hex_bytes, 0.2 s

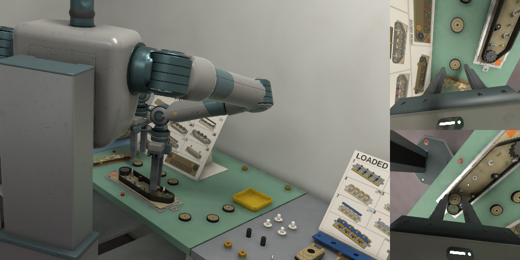R -78 795 1557, -3 99 -14, 20 14 97, 43. L -172 798 1851, 0 100 0, -45 0 -90, 60. Base. Camera 1658, 3 35 94, 100 -8 0

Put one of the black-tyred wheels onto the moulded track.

7F7804814800800800BE8800800800800800800885800800800
